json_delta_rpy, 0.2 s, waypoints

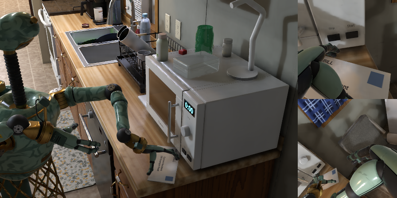R 405 -103 280, 11 91 -39, 90 -26 -36, 81, tips 13 -10 103, 18 89 104, 3 90 105. L 564 143 16, 54 -29 -79, -49 -87 -2, 81, tips 13 31 89, 18 -110 89, 4 -111 91. Camera 925 -793 855, -36 80 -47, 91 40 -1

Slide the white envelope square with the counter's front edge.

{"right": {"position": {"x": -0.1, "y": 0.7, "z": 0.0}, "rotation": {"roll": -0.1, "pitch": -0.1, "yaw": 0.0}}, "left": {"position": {"x": 11.0, "y": 3.7, "z": -8.6}, "rotation": {"roll": -0.3, "pitch": -0.9, "yaw": 0.0}, "thumb": {"thumb_x": 0.1, "thumb_y": 0.2, "thumb_z": -0.2}, "index": {"index_x": 0.0, "index_y": 0.3, "index_z": 0.6}, "middle": {"middle_x": 0.1, "middle_y": 0.0, "middle_z": 0.1}}}
